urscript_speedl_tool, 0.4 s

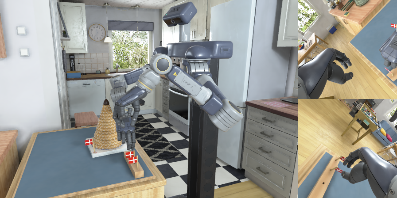R -88 414 891, 0 100 0, 34 0 -94, 17, tips 15 31 125, 24 62 125, 6 63 125, -10 41 66, -21 39 59. L -76 255 733, 0 100 0, 99 0 13, 17, tips 15 -31 125, 24 -63 125, 6 -63 126, -10 -40 66, -21 -39 59. Base. Camera 547, 0 22 97, 100 1 0

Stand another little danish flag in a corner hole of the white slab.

speedl(in_tool([0.002, 0.000, 0.050, 0.00, 0.00, 0.00]), a=5) # right
rq_move(210) # right
set_thumb([0.000, 0.000, 0.000]) # right
set_index([0.000, 0.000, 0.000]) # right
set_middle([0.000, 0.000, 0.000]) # right
set_ring([0.000, 0.000, 0.000]) # right
set_little([0.000, 0.000, 0.000]) # right
speedl(in_tool([0.000, 0.000, 0.000, 0.00, 0.00, 0.00]), a=5) # left
rq_move(210) # left
set_thumb([0.000, 0.000, 0.000]) # left
set_index([0.000, 0.000, 0.000]) # left
set_middle([0.000, 0.000, 0.000]) # left
set_ring([0.000, 0.000, 0.000]) # left
set_little([0.000, 0.000, 0.000]) # left
set_base([0.000, 0.000, 0.000])
